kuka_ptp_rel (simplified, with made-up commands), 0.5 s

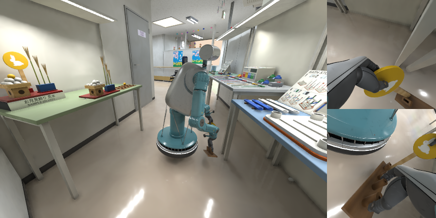R joints 20 27 -48 89 19 -52 -52, 342 -177 263, 14 -42 -90, -4 90 -43, 78, tips 15 4 125, 21 97 127, 4 96 126. L joints 12 31 -44 106 -2 -58 121, 379 134 336, 3 -62 -78, -49 -69 53, 4, tips 15 -38 124, 21 -56 125, 4 -57 125. Torso joints 17. Base. Camera 87 -1157 1036, -19 91 -37, 98 20 -1

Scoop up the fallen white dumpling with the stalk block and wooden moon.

R: PTP_REL {A1 0.10, A2 -0.06, A3 -0.04, A4 -0.01, A5 0.17, A6 -0.30, A7 -0.03}
R: GRIP(63.1)
L: PTP_REL {A1 0.03, A2 0.07, A3 0.03, A4 -0.12, A5 0.17, A6 0.21, A7 -0.03}
L: GRIP(0.0)
SET_base({forward -2.1, left -101.6, turn_left -9.42})
